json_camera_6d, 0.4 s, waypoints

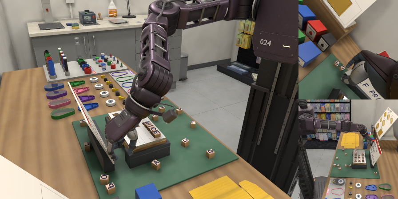R -66 133 579, 0 81 58, -88 28 -38, 14, tips 13 21 104, 13 58 105, 6 36 62, -8 34 56, -18 34 49. Base. Camera 491, 0 -89 -46
{"arm": {"position": [-0.066, 0.133, 0.579], "rotation": [0.473, 0.510, -0.718, -0.881, 0.276, -0.384], "gripper": 0.014, "thumb": [0.013, 0.021, 0.104], "index": [0.013, 0.058, 0.105], "middle": [0.006, 0.036, 0.062], "ring": [-0.008, 0.034, 0.056], "little": [-0.018, 0.034, 0.049]}, "base": [0.000, 0.000, 0.000]}

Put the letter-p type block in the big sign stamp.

{"arm": {"position": [-0.085, 0.179, 0.556], "rotation": [0.523, 0.523, -0.673, -0.850, 0.262, -0.457], "gripper": 0.014, "thumb": [0.013, 0.021, 0.104], "index": [0.013, 0.058, 0.105], "middle": [0.006, 0.036, 0.062], "ring": [-0.008, 0.034, 0.055], "little": [-0.018, 0.033, 0.050]}, "base": [0.000, 0.000, 0.000]}
